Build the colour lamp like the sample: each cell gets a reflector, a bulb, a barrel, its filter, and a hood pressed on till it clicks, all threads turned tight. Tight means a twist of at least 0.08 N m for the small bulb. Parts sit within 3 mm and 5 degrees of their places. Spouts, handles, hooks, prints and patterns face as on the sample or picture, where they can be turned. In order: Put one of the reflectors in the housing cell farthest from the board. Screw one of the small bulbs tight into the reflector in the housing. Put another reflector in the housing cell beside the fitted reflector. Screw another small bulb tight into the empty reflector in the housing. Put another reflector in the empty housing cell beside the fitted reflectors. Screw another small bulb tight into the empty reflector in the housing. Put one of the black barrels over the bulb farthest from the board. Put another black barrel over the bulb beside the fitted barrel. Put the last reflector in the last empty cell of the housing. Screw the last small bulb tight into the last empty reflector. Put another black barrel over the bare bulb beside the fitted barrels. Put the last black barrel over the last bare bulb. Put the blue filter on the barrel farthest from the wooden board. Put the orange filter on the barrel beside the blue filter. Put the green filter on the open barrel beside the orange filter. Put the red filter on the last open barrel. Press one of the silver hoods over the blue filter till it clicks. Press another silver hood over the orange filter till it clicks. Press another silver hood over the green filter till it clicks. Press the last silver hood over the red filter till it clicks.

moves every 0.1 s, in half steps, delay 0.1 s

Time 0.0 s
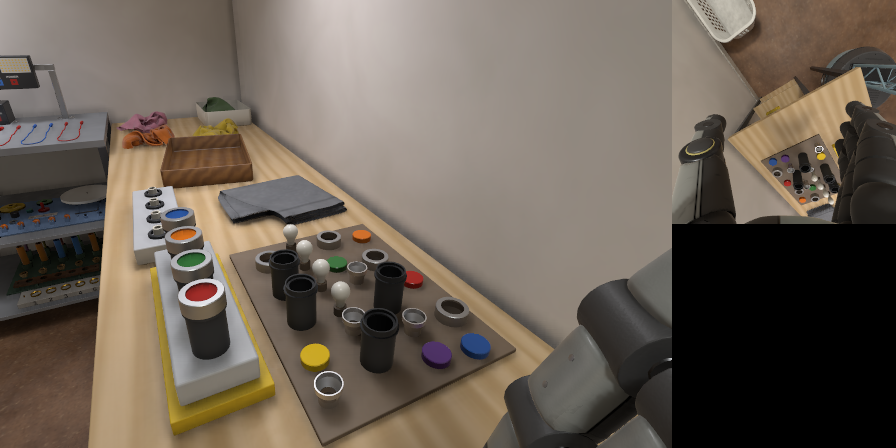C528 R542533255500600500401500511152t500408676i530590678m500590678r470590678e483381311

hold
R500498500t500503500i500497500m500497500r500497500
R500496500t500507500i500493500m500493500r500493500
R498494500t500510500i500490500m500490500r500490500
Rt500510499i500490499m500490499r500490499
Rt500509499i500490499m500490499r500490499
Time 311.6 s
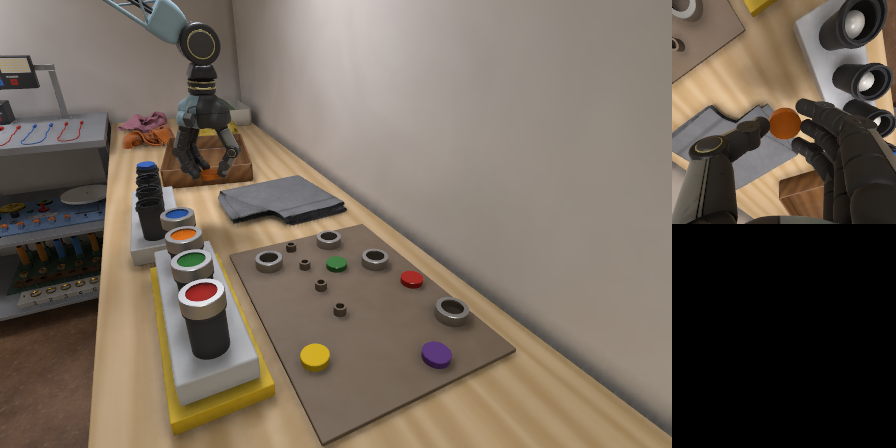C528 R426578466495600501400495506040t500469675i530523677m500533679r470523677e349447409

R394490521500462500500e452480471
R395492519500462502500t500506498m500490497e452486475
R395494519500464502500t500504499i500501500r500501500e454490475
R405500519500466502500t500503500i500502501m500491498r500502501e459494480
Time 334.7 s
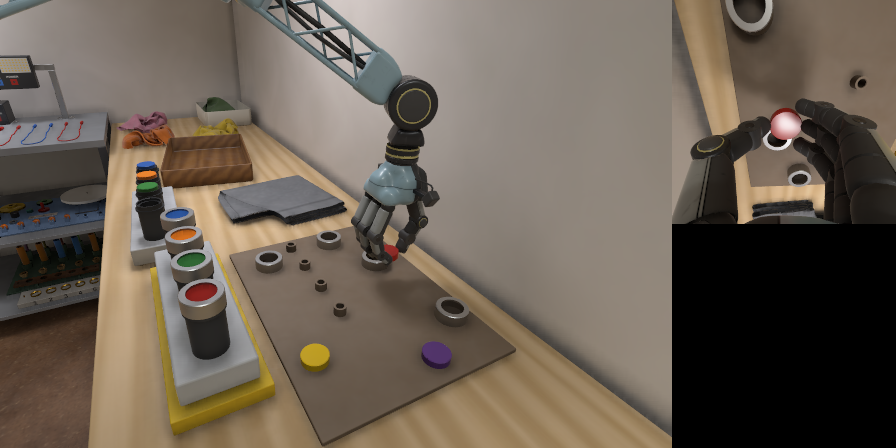C528 R530596408496600498409495458040t500470676i530523677m500534679r470525677e434465403

R365456528e395422507
R363460528t500505499i500501500e394426501
R363462528m500489497e392436499
R362468530m500488497
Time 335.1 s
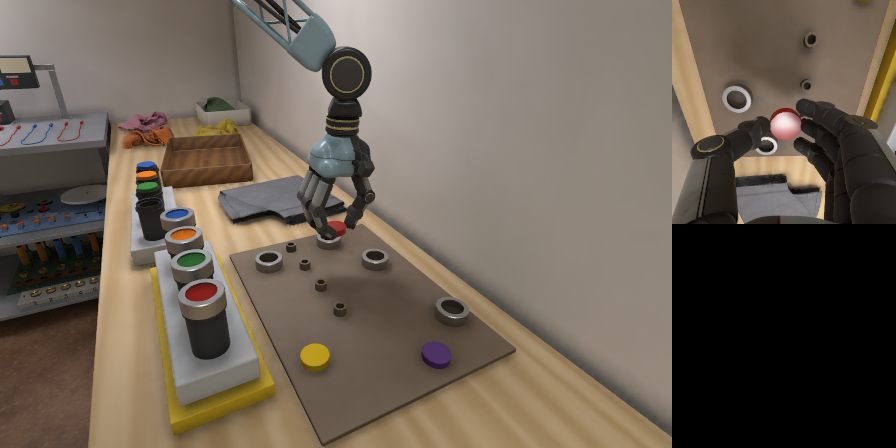C528 R503586414496600498409496458041t500469676i530524677m500534679r470526677e412448405

R360472529
R360472529500500502500
R360474529
R362476530
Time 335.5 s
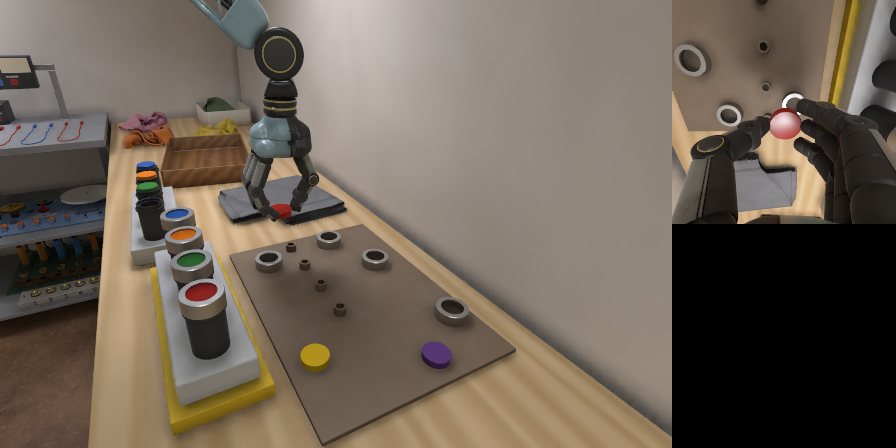C528 R474580420496600498409495458041t500469676i530524677m500533679r470526677e390437403

R362480530
R360480529
R360482529
R360486529e411470463
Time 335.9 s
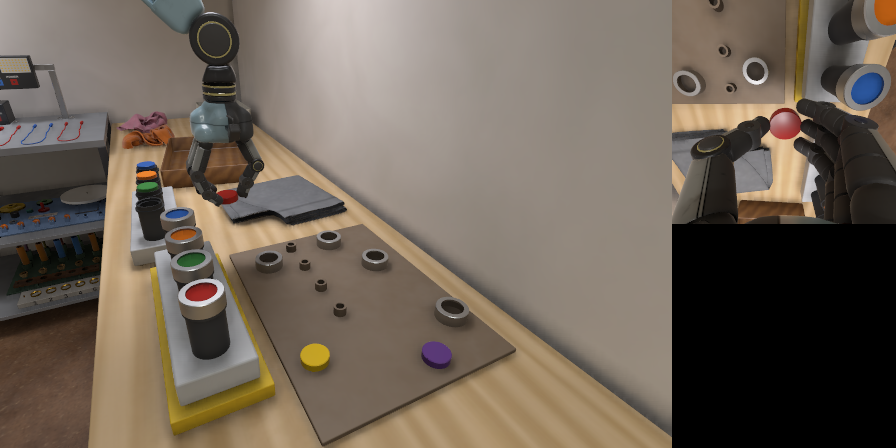C528 R446575426496600498409495458041t500469676i530524677m500533679r470526677e368429397

R362492530
R365500528
R382512525
R405522519
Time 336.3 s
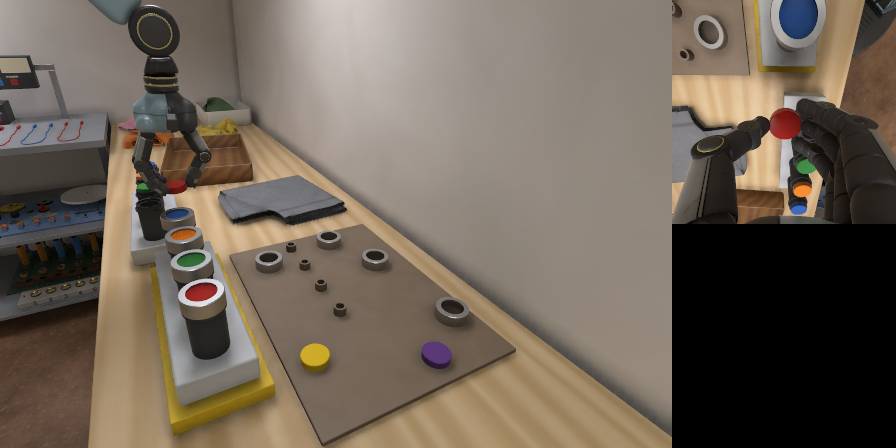C528 R417573432496600498409495458041t500469676i530524677m500533679r470526677e349424390

R443528512
R470526507
R491516502
hold
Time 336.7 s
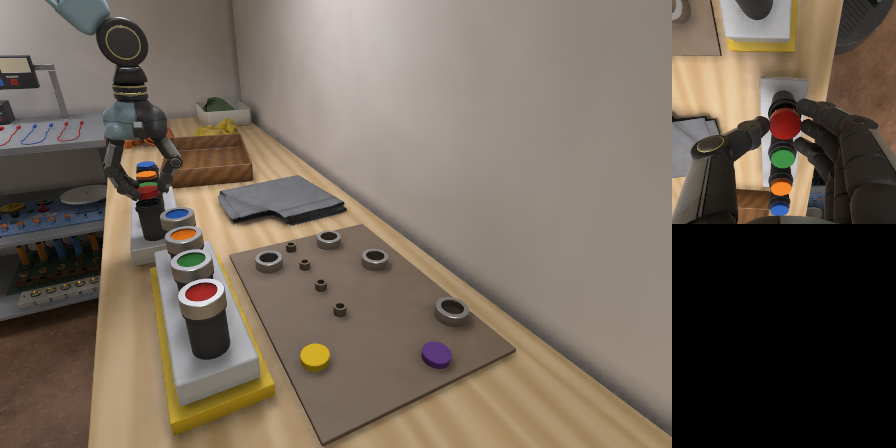C528 R403578435496600497409495458041t500469676i530524677m500533679r470526677e341426389

hold
R500500500
hold
hold
hold
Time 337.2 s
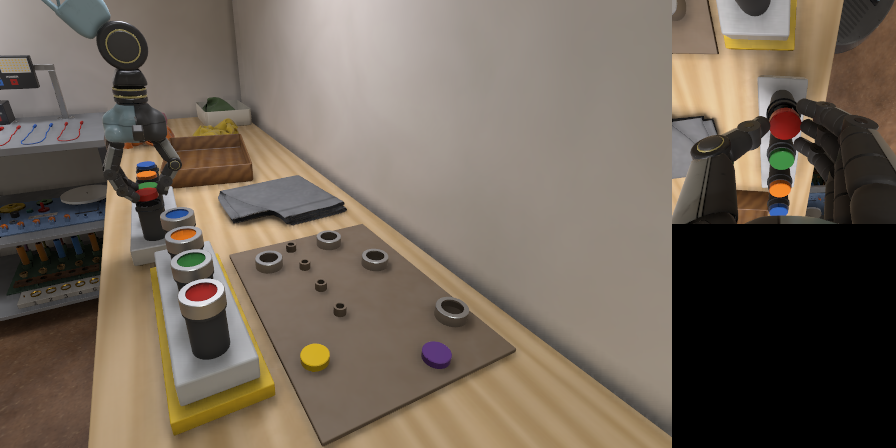C528 R403579435495600498410495458041t500469676i530524677m500533679r470526677e342426390

R502506500500500502500
R502512500
R502514498
R500512498
R500512498
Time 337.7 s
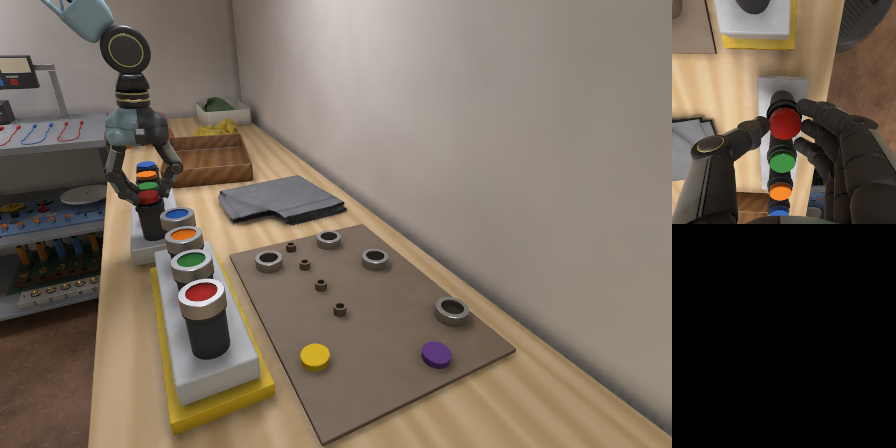C528 R403581435494600497410494458041t500469676i530524677m500533679r470526677e343427391

R500512500
R500508502
R498506500
hold
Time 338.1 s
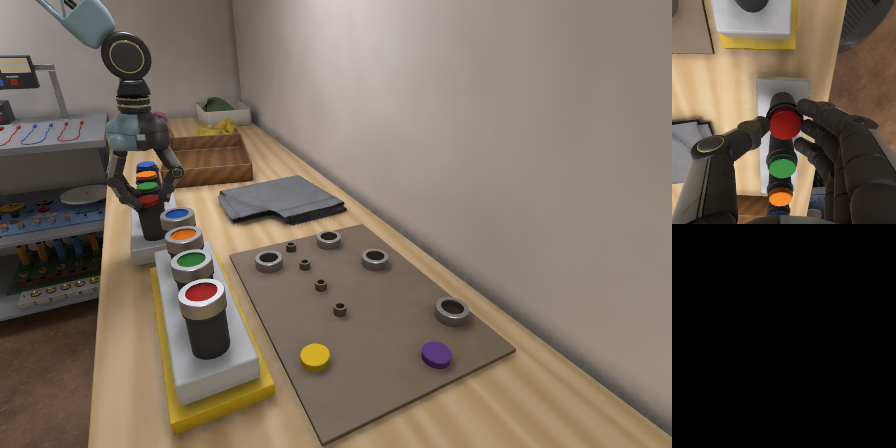C528 R403583435494600497410494458041t500469676i530524677m500533679r470526677e343428393

R500502500
Rt500507498
Ri500499500
hold
Rm500488497r500499500
Rt500506499m500491498
Rt500502500m500497500r500499500
R500500500t500499500i500501500m500501500r500501500
Rr500502500
Rt500499500i500502500m500501500
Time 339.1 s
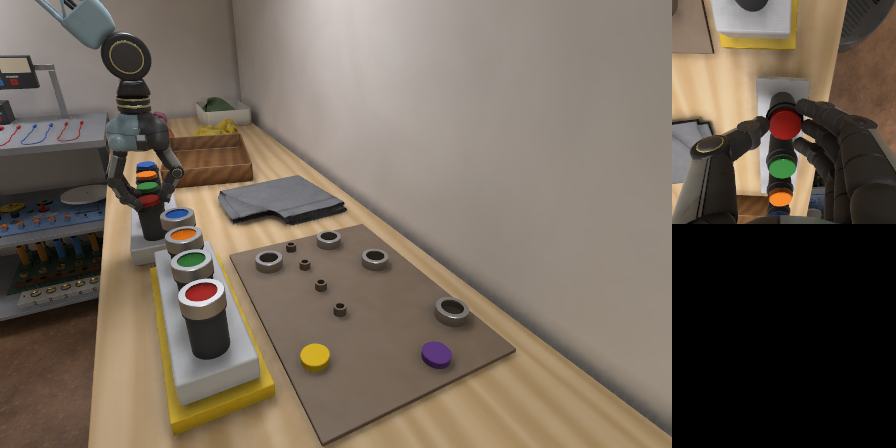C528 R403583435494600497410494458043t500467676i530524677m500535679r470526677e343429393

Rt500499500i500502500r500502500
Rt500497500i500504500m500503500r500504500
Rt500492499i500510500m500507499r500508500
Rt500489500i500513501m500509500r500511501
Rt500490500i500514501m500509500r500512501
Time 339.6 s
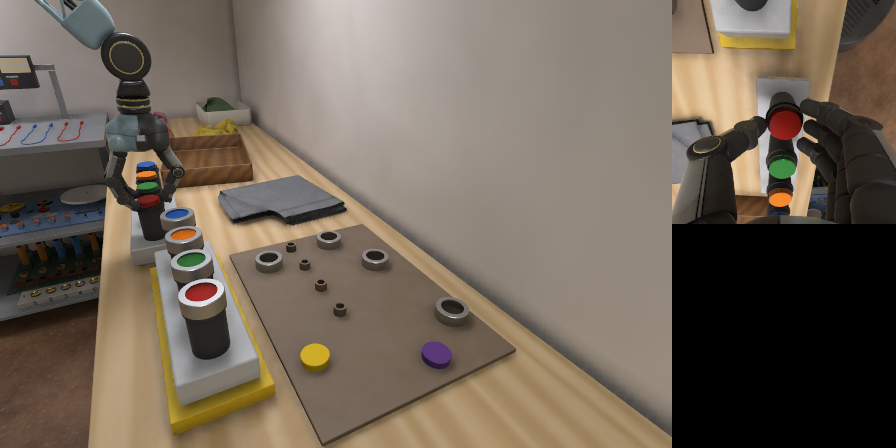C528 R403584435494600497410494458053t500463676i530531677m500539678r470532677e343429393

Rm500505500
Rm500501500
R502494498
R504482499t500496500i500505500m500502500r500505500
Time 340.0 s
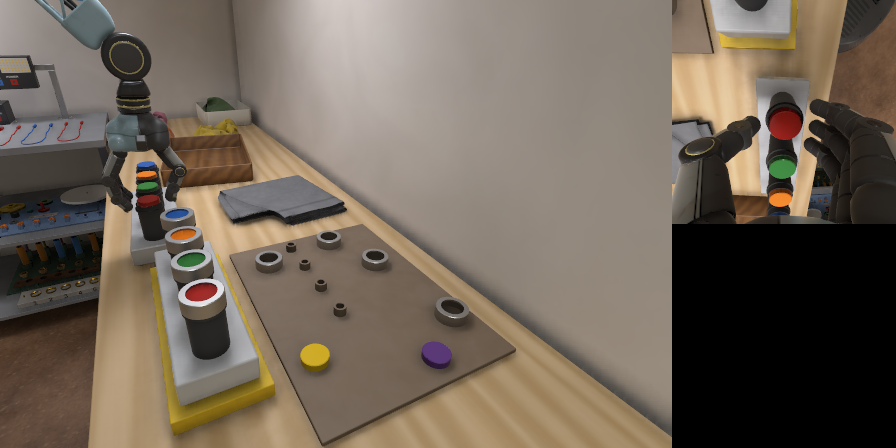C528 R403583435494600497410494458066t500455676i530542678m500545678r470542678e343429393

R517468495t500493500i500508500m500506500r500508500
R543456490t500493500m500505500
R573450481500500498500
R596454477
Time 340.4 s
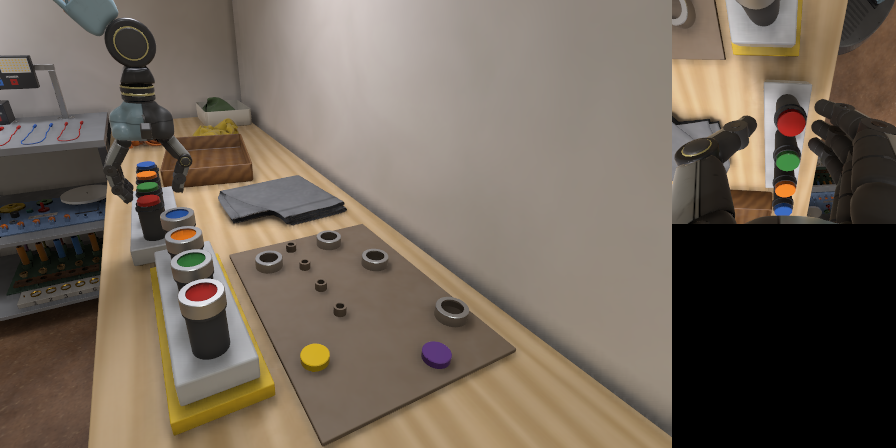C528 R409576434495600498410494458076t500449676i530549678m500549679r470549678e344426390

R607462473502500498500
R611470474501500496500
R613476472501500496500
R611484472501500496500
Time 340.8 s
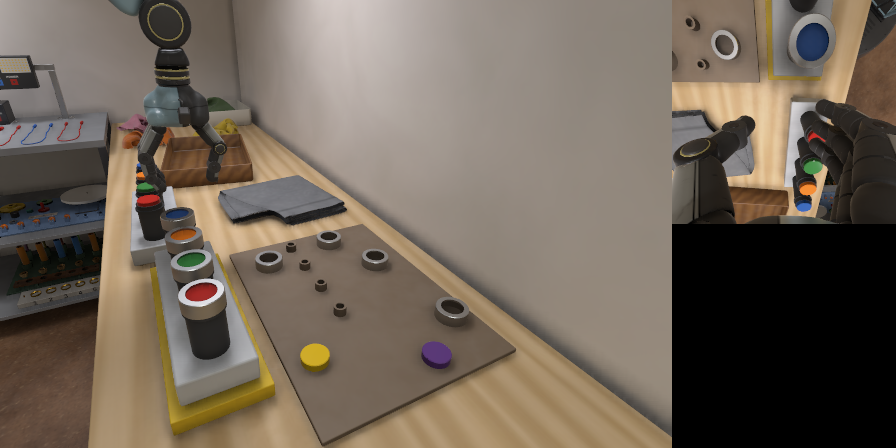C528 R431569428496600499410496458078t500448676i530550678m500550678r470550678e355422390

R615494472
R613512472501500496500e575518522
R604534474501500496500
R591560478
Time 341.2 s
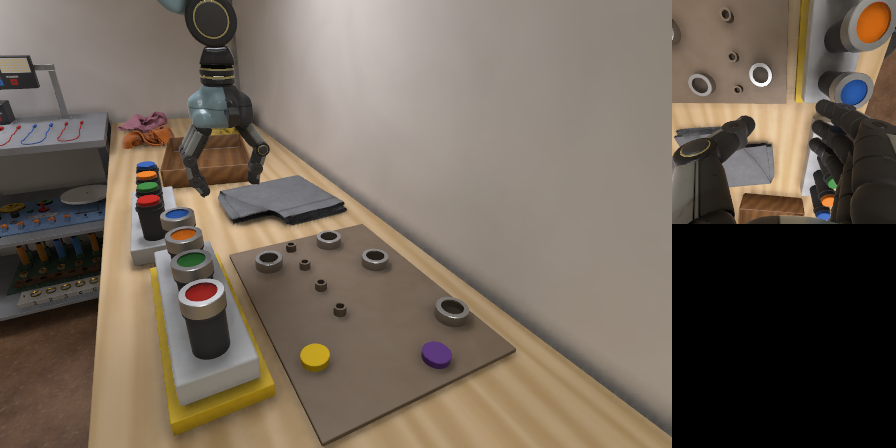C528 R454569422498600499410498457078t500448676i530550678m500550678r470550678e369424393

R574582483501500496500
R551600487
R532606492
R517604495
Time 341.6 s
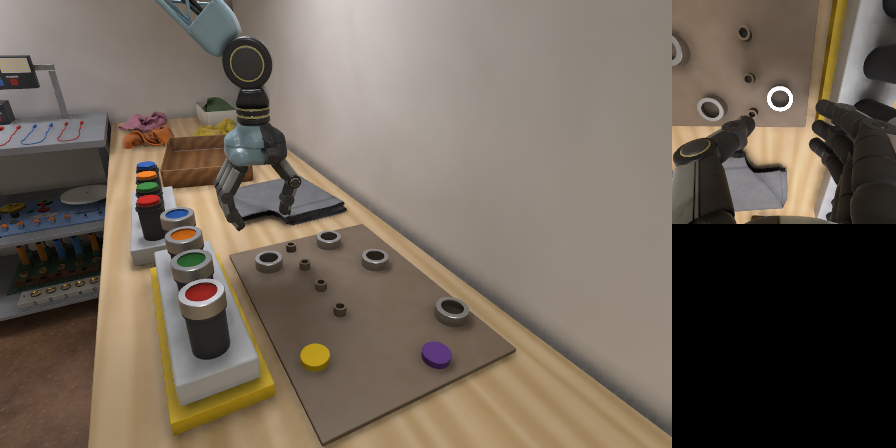C528 R468587419499600499410499457078t500448676i530550678m500550678r470550678e385435402

R507592497
R500564498
R500536500502500498500
R498516500
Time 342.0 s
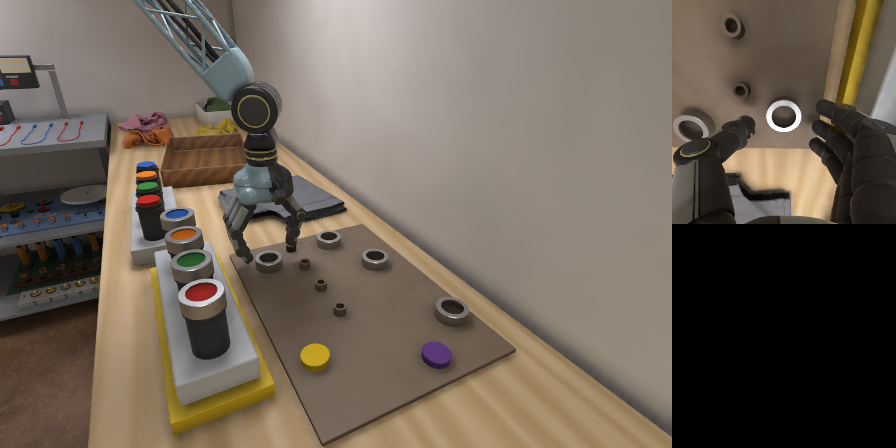C528 R470603418500600499410499457078t500448676i530550678m500550678r470550678e394446409

hold
hold
hold
hold
R500510502t500501500i500499500m500499500r500499500
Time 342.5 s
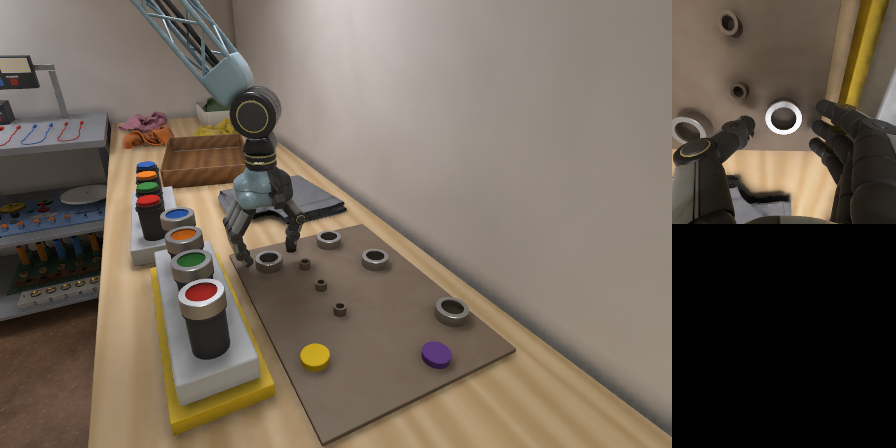C528 R469604418500600500410500457078t500448676i530550678m500550678r470550678e395447409

R500522502t500504500i500495500m500496500r500495500
R500530502t500508500i500492500m500492500r500492500
R500530500t500511500i500490500m500489500r500490500
R500522498t500512500i500489500m500488500r500489500
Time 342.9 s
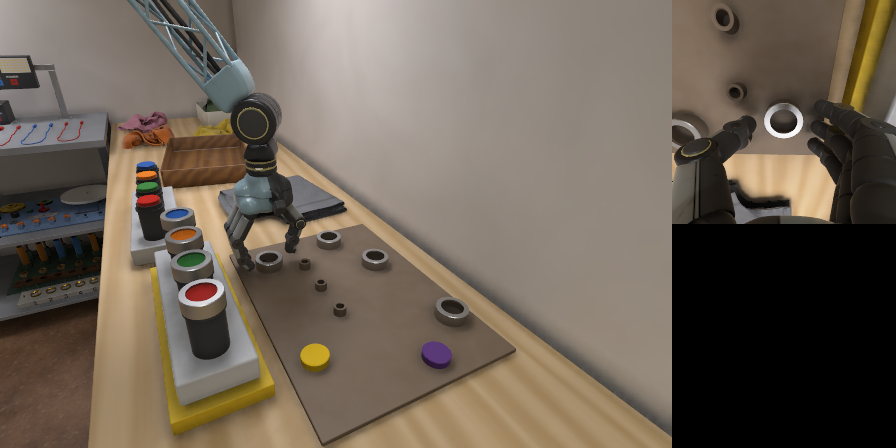C528 R469608419500600500410500457072t500451676i530546678m500546679r470546678e396449411

R500514500t500512500i500488500m500488500r500488500
R500506502t500512500i500488500m500489500r500488500
Rt500501499i500501500m500498499r500500499
R498504500t500513496i500497498m500490497r500497498
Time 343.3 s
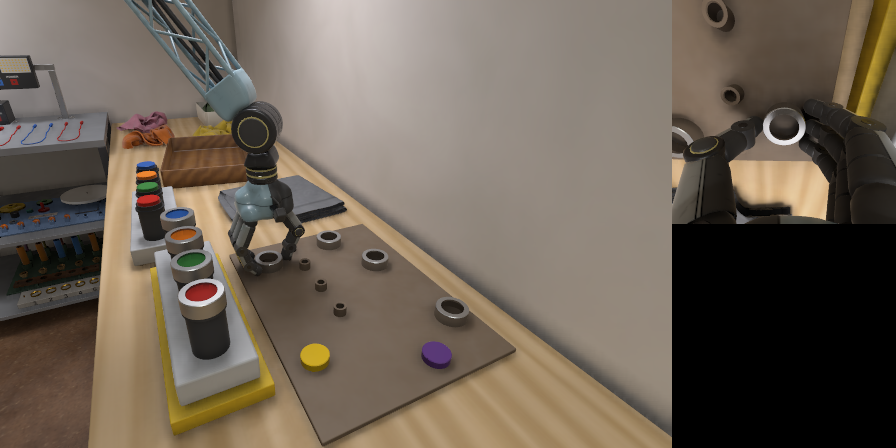C528 R469611419500600500410500457054t500461677i530532678m500538679r470532678e398451411

Rt500526491i500492497m500482495r500492497
Rt500535487i500484495m500477494r500485496
Ri500488497m500475494
R498500500t500533488i500490497m500469492r500486496
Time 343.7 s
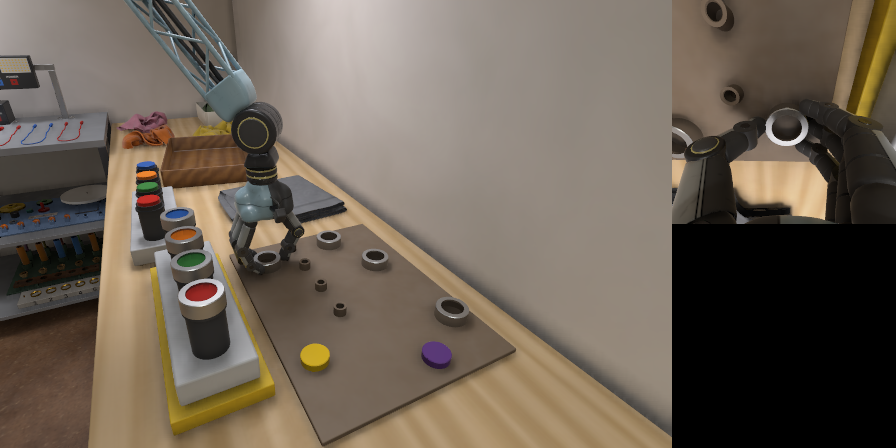C528 R469611419500600500410500457052t500465675i530526676m500541678r470528676e398452411

R496488501i500490498r500487497
R491474506
R476452518
R460438531e444460486
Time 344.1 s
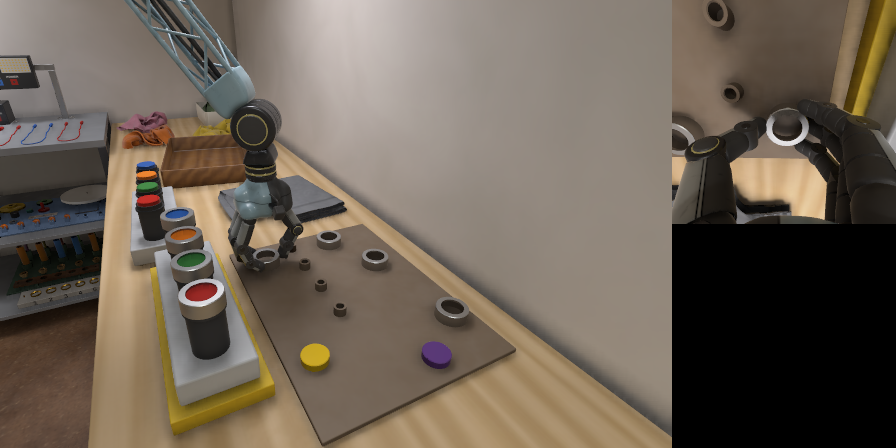C528 R469609419500600500410500457052t500466674i530525676m500541678r470527676e396450411

R440434548e428458485
R428438558
R421446565
R416452568500500502500
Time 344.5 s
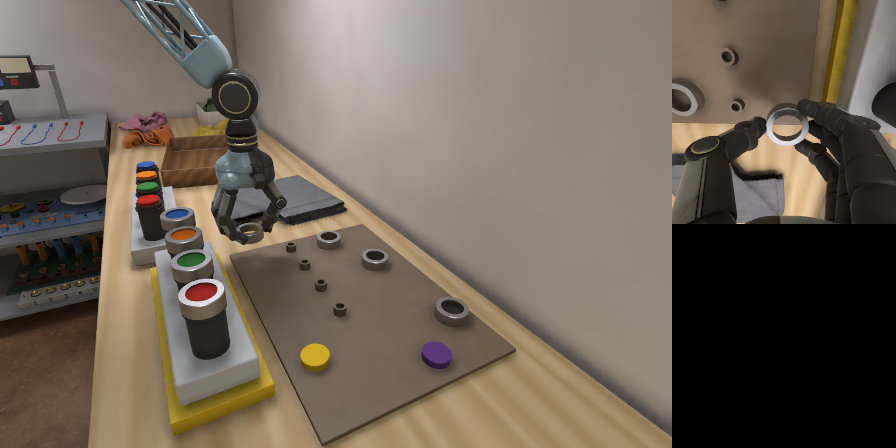C528 R458596428500600500410500457052t500466674i530525676m500541678r470527677e382442408

R416458568
R416460568498500502500
R414464570498500502500
R412466569500500502500
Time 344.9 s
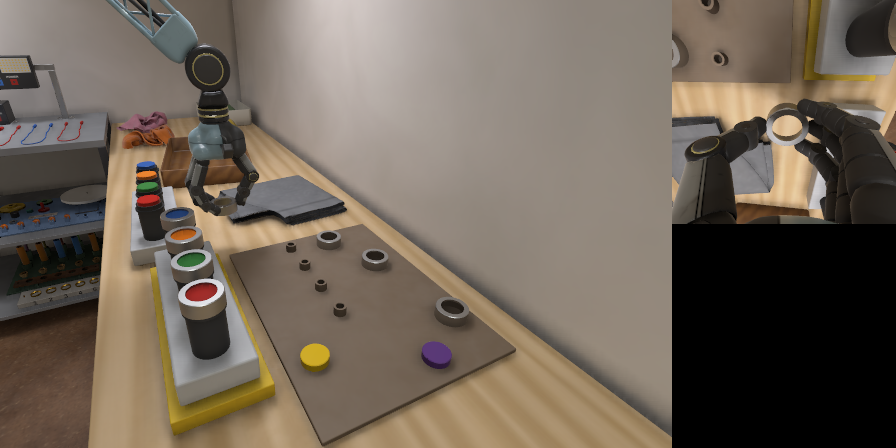C528 R441587442499600500409499458052t500466674i530525676m500541678r470527677e365439406

R414468570
R414468570500500502500
R414470572
R412472569500500502500
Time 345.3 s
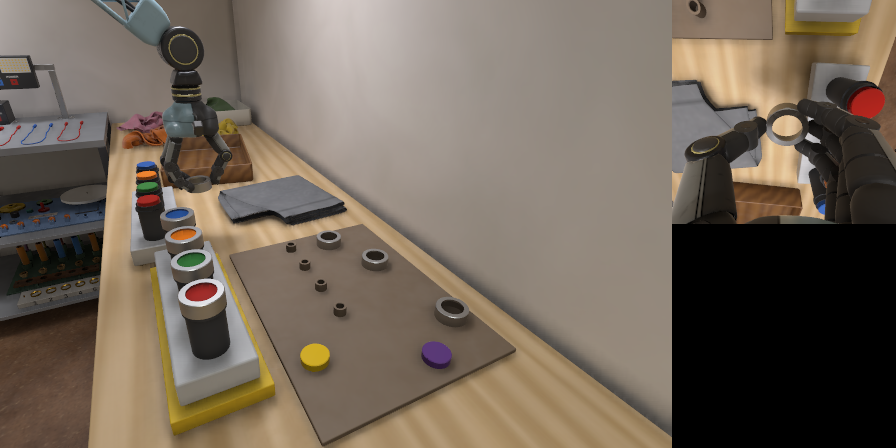C528 R423580457499600499409498458052t500466674i530525676m500541678r470527677e351439404

R412474569
R412474571t500532489i500490497r500487496e460508495
R412476571e464512495
R412480571500500502500e464518499
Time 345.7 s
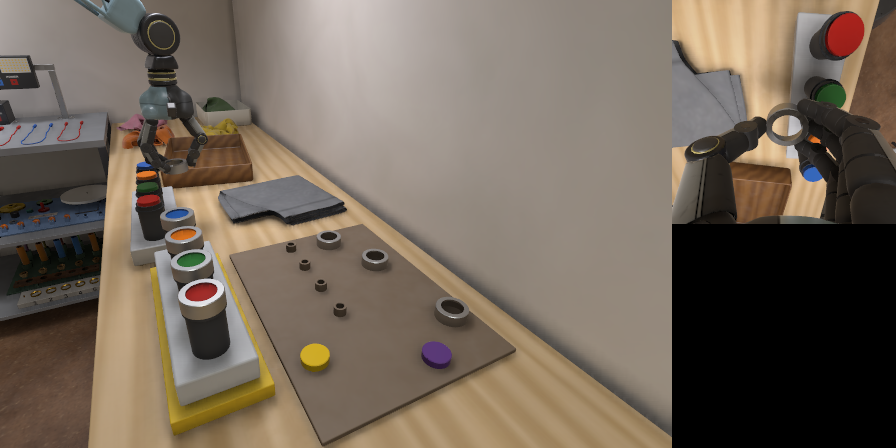C528 R405575471498600499409498458052t500466675i530525676m500541678r470527677e340441402

R412486571
R414492572502500502500
R421504563502500502500
R436516551
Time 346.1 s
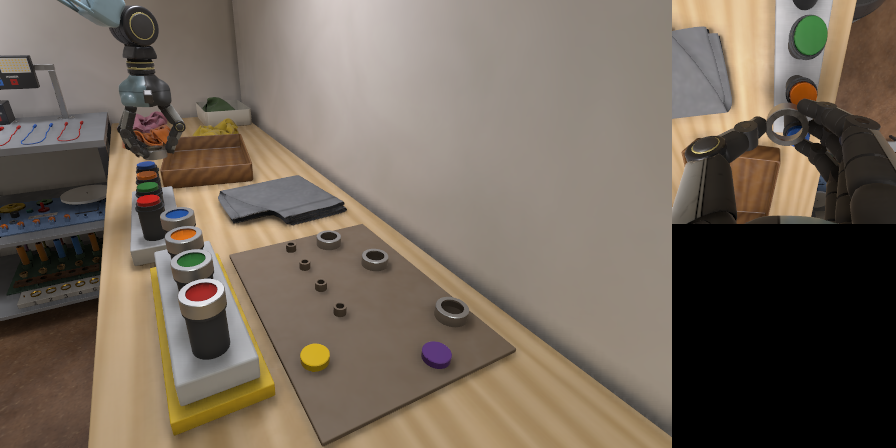C528 R386571486498600498409497458052t500466675i530525676m500541678r470527677e332446403

R457526535
R478528518
R495516505
hold
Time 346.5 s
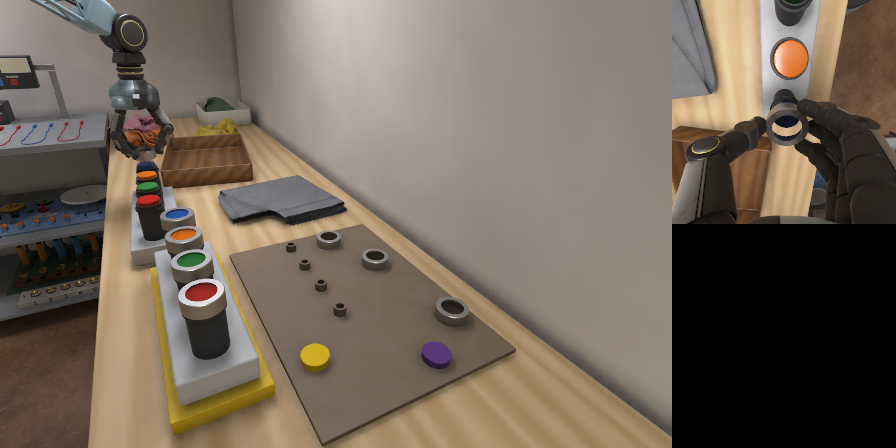C528 R377576494497600498409497458052t500466675i530525676m500541678r470527677e328452406

hold
hold
hold
hold
hold
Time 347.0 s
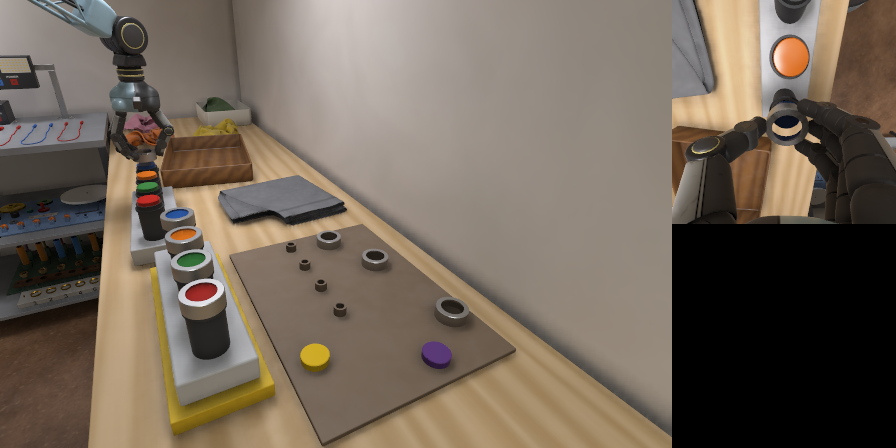C528 R377576494497600499409497458052t500466675i530525676m500541678r470527677e329452406

R500508500500500502500
R500518498
R500524498498500502500
R500520498
R500516500
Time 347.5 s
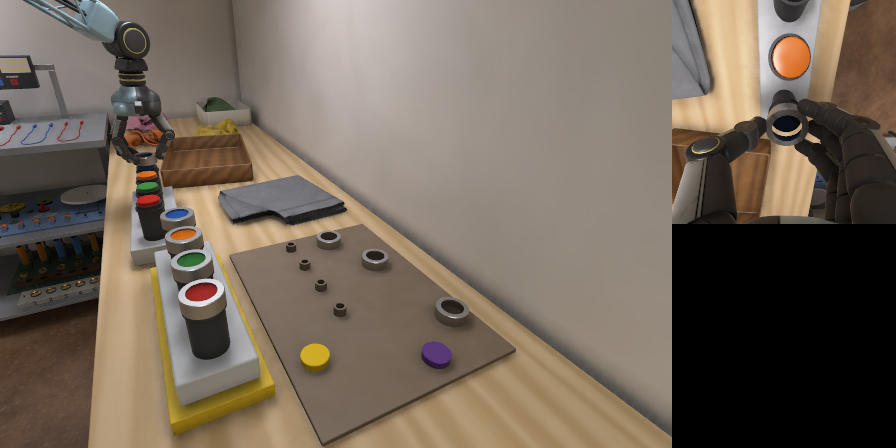C528 R377580494496600498409496458052t500466675i530525676m500541678r470527677e329454407

R502514500
R502512500
R500510500
R500506498
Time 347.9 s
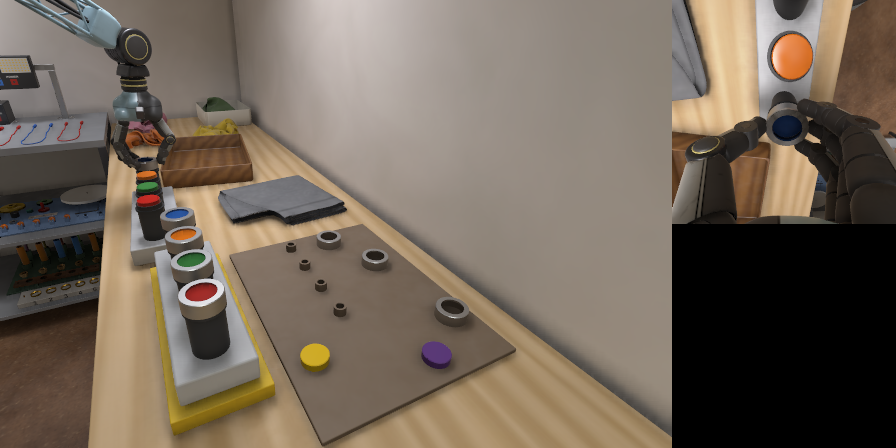C528 R377583494496600498409495458052t500466675i530525676m500541678r470527677e329456408

Rt500531489r500486495
hold
hold
R500504500
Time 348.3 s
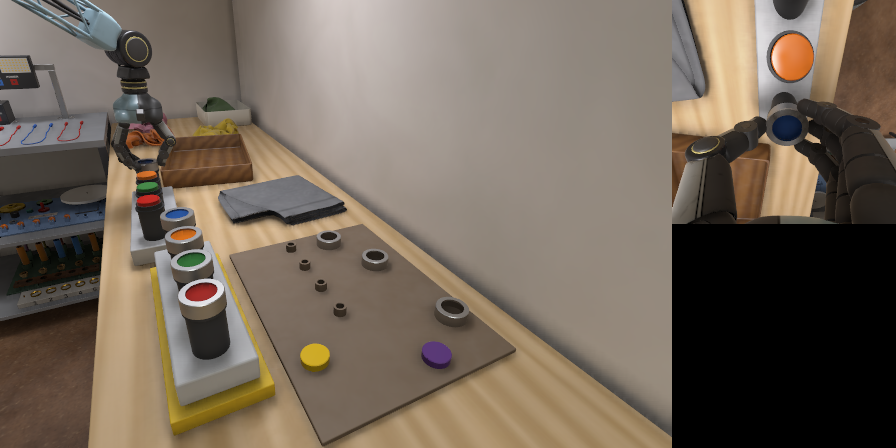C528 R377583494496600498409495458052t500466675i530525676m500541678r470527676e329456409

R500508500
R500512500
R500516500
R500518500
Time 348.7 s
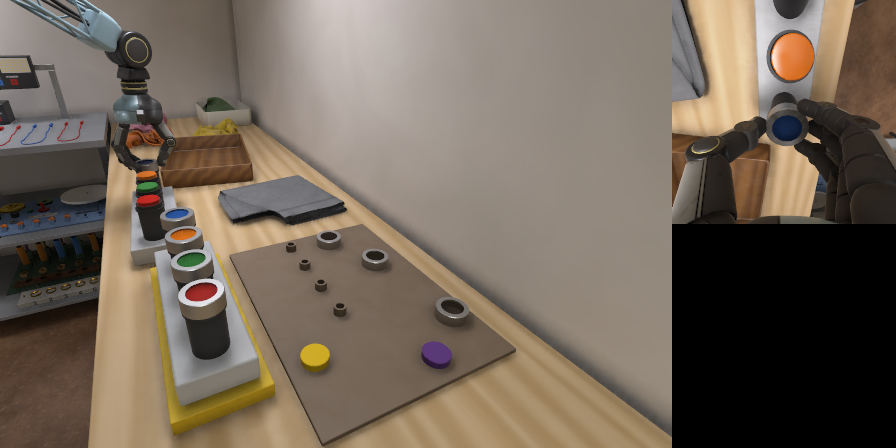C528 R377584494496600498409496458052t500466675i530525676m500541678r470527676e329457409

R500524500
R500528500t500533487m500473494r500488497
R500530500
hold
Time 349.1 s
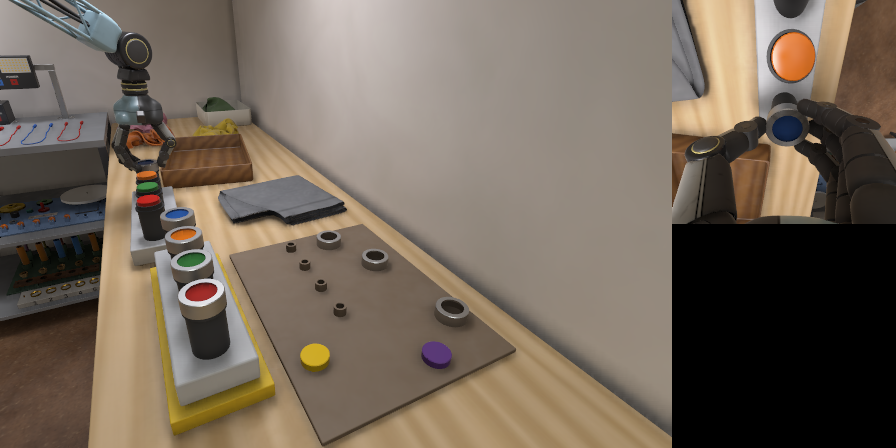C528 R377585494496600498409496458052t500466674i530525676m500541678r470527676e329457409

R498530500
hold
hold
R498520500t500516496i500494499m500485499r500493499
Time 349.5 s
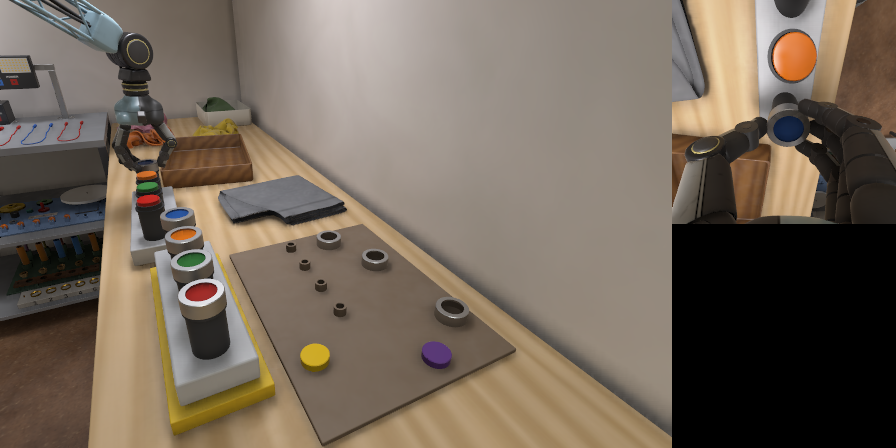C528 R377585494496600498409495458052t500467674i530526676m500543678r470528676e330457409

R498514498t500499500i500499500m500499500r500499500
R496512497i500501500m500500499r500501500
Rm500501500
Rt500501500i500501500r500501500
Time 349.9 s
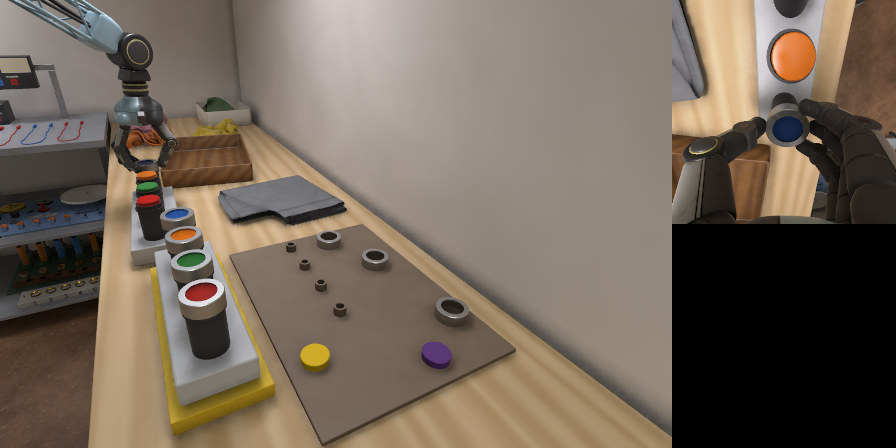C528 R377585494496600498409495458056t500464674i530527676m500544678r470529676e330457409

R500504500t500501500i500501500m500501500r500501500
Rt500496500i500506500m500504500r500505500
Rt500490501i500516501m500507500r500515501
Rt500484501i500522501m500510500r500521501
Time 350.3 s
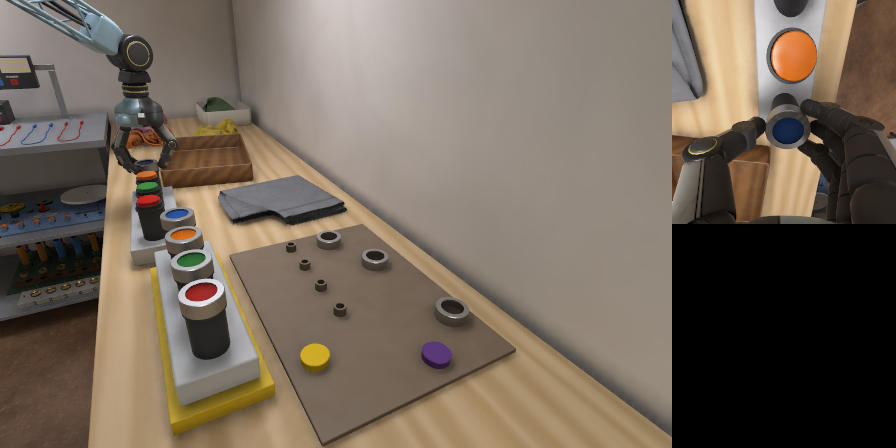C528 R377586494496600498409495458060t500463674i530531676m500546678r470532677e329458409

Rt500487501i500516501m500508500r500515501
Rt500492501i500507501m500504500
R500498500t500498501r500501501
R500488500t500498500i500501500r500501500
